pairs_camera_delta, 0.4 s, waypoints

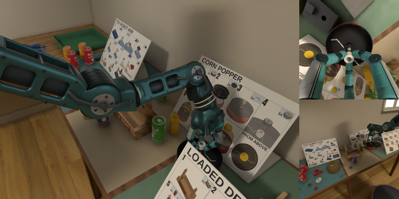R 167 144 705, 0 80 60, -77 -38 51, 17, tips 0 -16 152, 14 8 153, -15 9 152. Base. Camera 1455, -1 -80 -60

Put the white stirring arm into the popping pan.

position x=-1 y=+5 z=+3 rotation rx=+0.4 ry=-2.0 rz=-2.0 grip=-15 thumb thumb_x=+0 thumb_y=+15 thumb_z=-8 index index_x=-21 index_y=-11 index_z=-12 middle middle_x=+19 middle_y=-11 middle_z=-11
